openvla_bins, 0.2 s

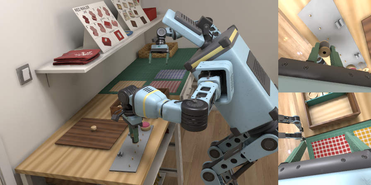R 133 -208 1928, -11 98 -17, -93 -4 37, 110. L -21 201 1256, 11 92 38, -44 -30 85, 29. Base. Camera 749, -11 -92 -37

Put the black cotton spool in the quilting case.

128 128 128 128 128 128 255 128 119 147 128 128 128 54 128 128 128
